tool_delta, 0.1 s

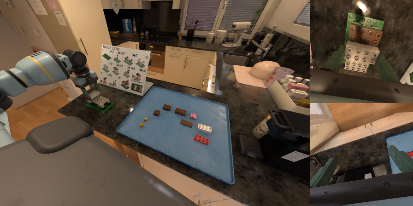R 353 217 -41, 0 100 0, -87 0 50, 110. L -374 383 499, 0 100 0, 42 0 91, 62. Base. Head 30 43. Camera 1386, 0 68 73, 100 0 0

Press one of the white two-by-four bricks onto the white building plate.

R500500500 L500500510500500500490 B500500500
